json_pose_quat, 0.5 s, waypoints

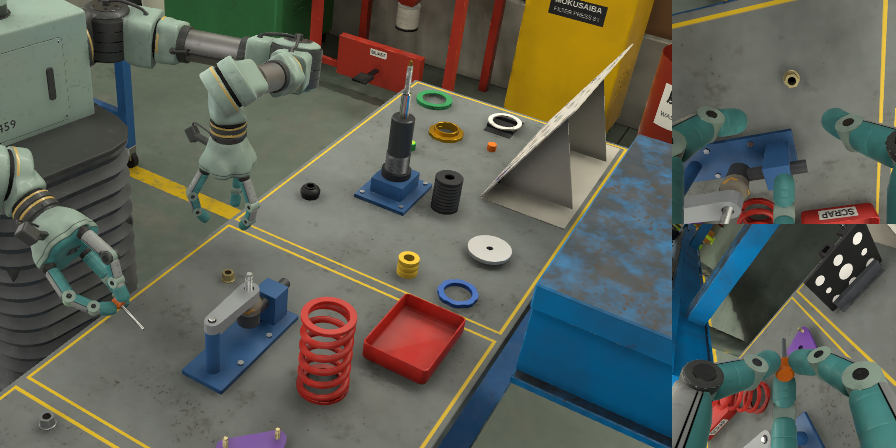R 593 -179 243, 90 8 -44, -40 -27 -88, 8, tips 0 -11 146, 11 6 146, -11 6 146. L 454 148 161, 0 0 -100, -48 87 0, 62, tips 0 40 147, 34 -19 146, -34 -19 146. Base. Camera 1343 -671 995, -51 64 -57, 75 66 7
{"right": {"position": [0.593, -0.179, 0.243], "rotation": [0.348, -0.687, 0.496, -0.400], "gripper": 0.008, "thumb": [0.000, -0.011, 0.146], "index": [0.011, 0.006, 0.146], "middle": [-0.011, 0.006, 0.146]}, "left": {"position": [0.454, 0.148, 0.161], "rotation": [0.002, 0.250, -0.968, 0.000], "gripper": 0.062, "thumb": [0.000, 0.040, 0.147], "index": [0.034, -0.019, 0.146], "middle": [-0.034, -0.019, 0.146]}, "base": [0.000, 0.000, 0.000]}

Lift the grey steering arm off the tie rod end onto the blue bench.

{"right": {"position": [0.592, -0.179, 0.243], "gripper": 0.000, "thumb": [0.000, -0.001, 0.141], "index": [-0.007, -0.002, 0.135], "middle": [0.008, -0.002, 0.134]}, "left": {"position": [0.496, 0.110, 0.165], "rotation": [0.001, -0.049, -0.999, 0.000], "gripper": 0.063}}
